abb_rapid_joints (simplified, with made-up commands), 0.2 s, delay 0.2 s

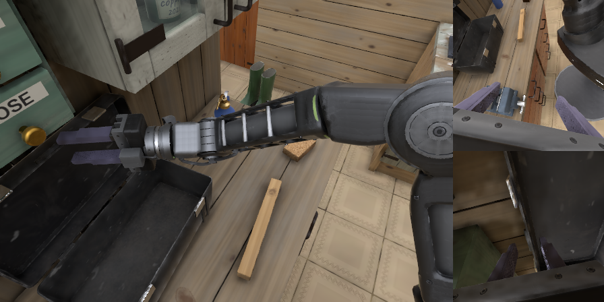R joints 93 13 41 102 110 43 125, 547 -643 337, 98 -20 -3, -3 2 -100, 44. L joints 12 6 29 108 17 70 49, 396 9 299, -13 -61 -78, -63 66 -41, 110. Torso joints 550. Camera 348 -251 707, -16 -64 -76, -97 25 -1
T_ROB_R: MoveAbsJ [92.6,13.3,41.5,102.5,110.2,43.4,124.7], v10, fine, tool0;
T_ROB_R: g_MoveTo 44.2;
T_ROB_L: MoveAbsJ [11.6,5.6,29.3,108.5,17.4,69.5,49.3], v10, fine, tool0;
T_ROB_L: g_MoveTo 110.0;
Set_torso [549.9];

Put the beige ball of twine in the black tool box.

T_ROB_R: MoveAbsJ [96.4,6.8,39.8,109.9,111.9,49.9,125.3], v200, fine, tool0;
